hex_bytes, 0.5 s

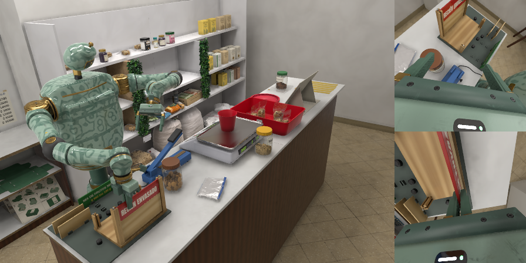R -311 774 953, 0 100 -1, 79 0 -61, 4. L -270 635 1348, -14 72 -68, -98 0 19, 110. Base. Camera 942, -2 44 90, 100 5 0

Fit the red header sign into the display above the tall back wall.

800805800800800800B0D800800800800800800000800800800
